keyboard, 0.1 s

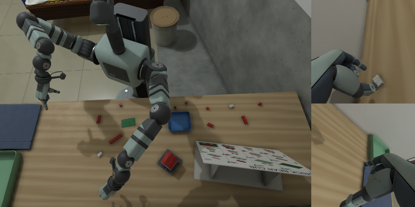R -552 843 422, 0 100 0, -40 0 -92, 61, tips 13 -11 103, 13 89 104, 5 37 62, -9 33 55. L -261 985 14, -3 100 -2, 79 4 62, 21, tips 13 -16 104, 13 -63 105, 5 -36 63, -8 -34 56. Base. Camera 1037, -4 91 42, 100 4 0

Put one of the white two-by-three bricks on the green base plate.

L> a1 f1 s1 e1
